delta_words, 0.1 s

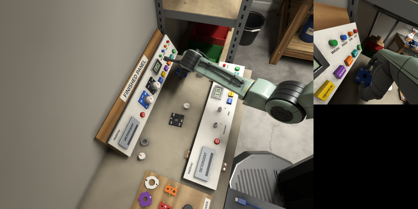R 49 780 660, -23 97 9, 38 0 93, 39, tips 20 16 139, 20 96 140, 8 53 90, -13 48 80. Camera 1646, -9 85 51, 99 10 0

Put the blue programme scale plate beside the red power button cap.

R down 6 tipaway 0 close 1t500501498i501499498m499500500r500500500
